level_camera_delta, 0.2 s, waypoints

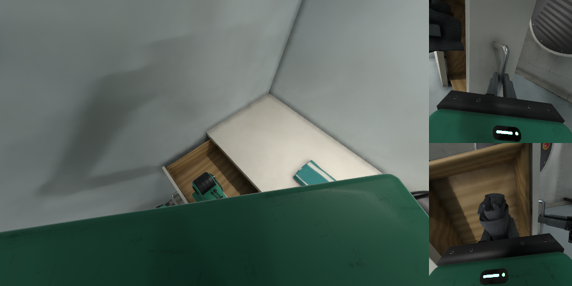R -39 802 185, 0 100 0, -79 0 -61, 24. L -190 894 152, 60 66 45, -52 75 -41, 12. Base. Camera 1610, 0 85 53, 100 0 0

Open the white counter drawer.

R499553500500500501499 L499500500500500500494 B500500500
